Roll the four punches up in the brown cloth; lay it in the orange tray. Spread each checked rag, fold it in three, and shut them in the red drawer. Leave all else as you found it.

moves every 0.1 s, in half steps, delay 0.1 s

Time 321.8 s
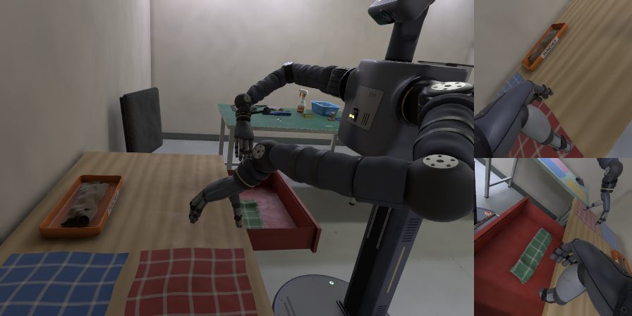C521 R517601516500600500513500401060t515509624i521584625m504584625r487584622l472587609e563522590 L495604400500600501598500482096t515508624i521397625m504397625r487397621l472399604e575542339

L463514455500474500500
L471516461500478500500
L477518469500482502500
L483526476500486502500
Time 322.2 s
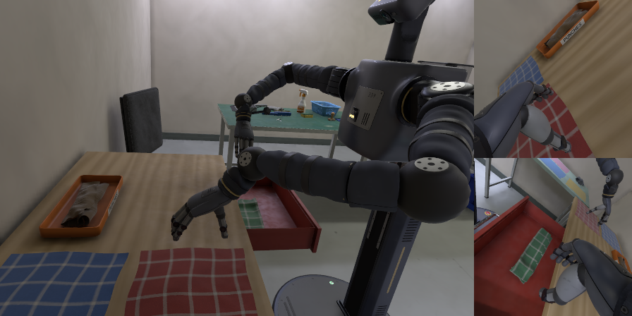C521 R517601516500600500513500401060t515509624i521584625m504584625r487584622l472587609e563522590 L487607390500600500600500502096t515508624i521397625m504397625r487397621l472399604e573544340

L487532480500488500500
L490532486498492500500
L492528492498494502500
L496522496
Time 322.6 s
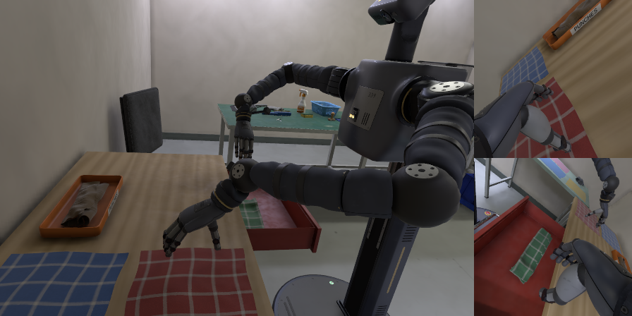C521 R517601516500600500513500401060t515509624i521584625m504584625r487584622l472587609e563522590 L484613386500600500599500511096t515508624i521397625m504397625r487397621l472399604e572547342

L500516498
L502512500
L500508500
hold
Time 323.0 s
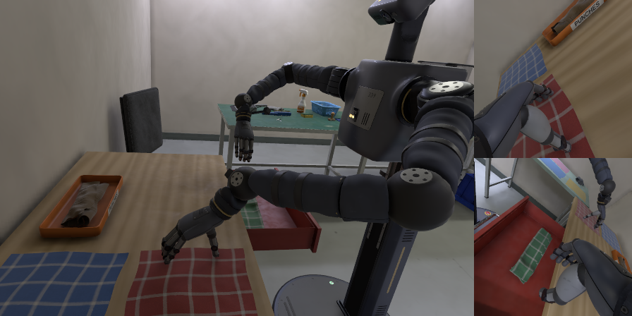C521 R517601516500600500513500401060t515509624i521584625m504584625r487584622l472587609e563522590 L483618385499600500599501513096t515508624i521397625m504397625r487397621l472399604e572549343

hold
hold
R500498498
R496496494498502502500
R490490484492504504500
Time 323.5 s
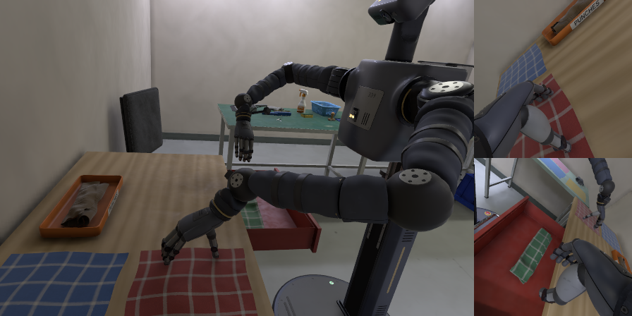C521 R517601516500600499513499401060t515509624i521584625m504584625r487584622l472587609e562522590 L483618385499600500599501513096t515508624i521397625m504397625r487397621l472399604e572549343

R483484472484504506500
R473476459478506509500
R465468453472510513500
R455460449468514517500
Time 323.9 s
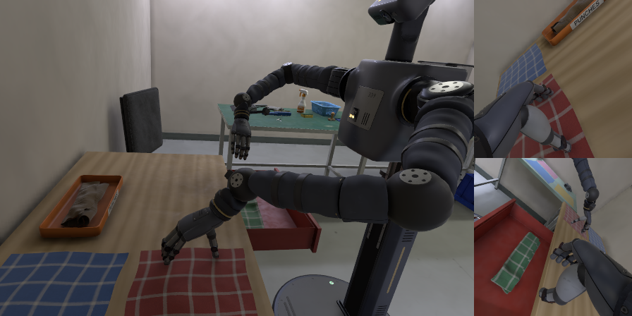C521 R512597508494599486509487401060t515509624i521584625m504584625r487584622l472587609e562523590 L483618385499600500599501513096t515508624i521397625m504397625r487397621l472399604e572549343

R445452449465518519500
R435444450463524519500
R425438458463530521500
R417438470465536521500
